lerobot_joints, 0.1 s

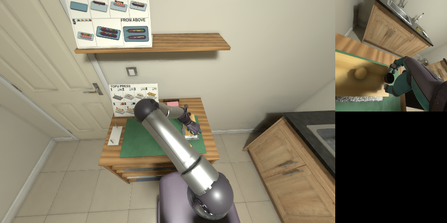R joints -39 73 -45 96 18 43 108, 482 -66 117, 0 0 -100, -33 -94 0, 40, tips 15 19 124, 24 74 126, 7 74 125, -10 40 66, -21 39 60. Torso joints 913. Base. Camera 20 151 933, 63 -3 -77, -5 -100 0
{"j1.pos": -39.2, "j2.pos": 72.7, "j3.pos": -44.8, "j4.pos": 96.2, "j5.pos": 17.6, "j6.pos": 43.2, "j7.pos": 107.7, "grip.pos": 42, "thumb_x.pos": 14.6, "thumb_y.pos": 19.3, "thumb_z.pos": 124.2, "index_x.pos": 24.2, "index_y.pos": 74.3, "index_z.pos": 125.7, "middle_x.pos": 6.6, "middle_y.pos": 74.3, "middle_z.pos": 125.0, "ring_x.pos": -9.8, "ring_y.pos": 40.5, "ring_z.pos": 66.2, "little_x.pos": -21.5, "little_y.pos": 39.0, "little_z.pos": 59.7, "t1.pos": 912.7, "forward.pos": 0.0, "left.pos": 0.0, "turn_left.pos": 0.0}

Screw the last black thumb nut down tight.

{"j1.pos": -39.3, "j2.pos": 72.7, "j3.pos": -44.8, "j4.pos": 96.2, "j5.pos": 17.6, "j6.pos": 43.3, "j7.pos": 107.8, "grip.pos": 33, "thumb_x.pos": 14.6, "thumb_y.pos": 25.3, "thumb_z.pos": 124.2, "index_x.pos": 24.2, "index_y.pos": 68.3, "index_z.pos": 124.7, "middle_x.pos": 6.6, "middle_y.pos": 69.3, "middle_z.pos": 125.0, "ring_x.pos": -9.8, "ring_y.pos": 40.5, "ring_z.pos": 66.3, "little_x.pos": -21.5, "little_y.pos": 39.1, "little_z.pos": 59.8, "t1.pos": 912.7, "forward.pos": 0.0, "left.pos": 0.0, "turn_left.pos": 0.0}
